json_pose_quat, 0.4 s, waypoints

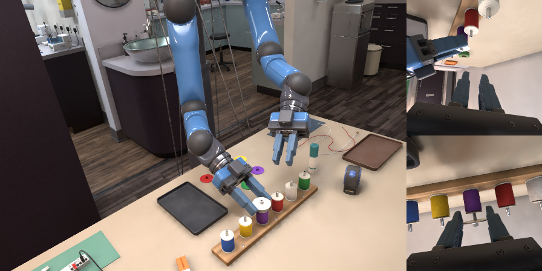R 559 -484 67, 88 -8 -47, 9 100 0, 44. L 579 -408 164, 26 -81 -53, 96 23 13, 21. Camera 880 -962 582, -63 62 -48, 74 67 -11
{"right": {"position": [0.559, -0.484, 0.067], "rotation": [0.515, 0.039, 0.856, -0.021], "gripper": 0.044}, "left": {"position": [0.579, -0.408, 0.164], "rotation": [0.413, 0.566, 0.667, -0.253], "gripper": 0.021}}

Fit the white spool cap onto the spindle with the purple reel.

{"right": {"position": [0.559, -0.484, 0.055], "rotation": [0.514, 0.039, 0.857, -0.021], "gripper": 0.030}}
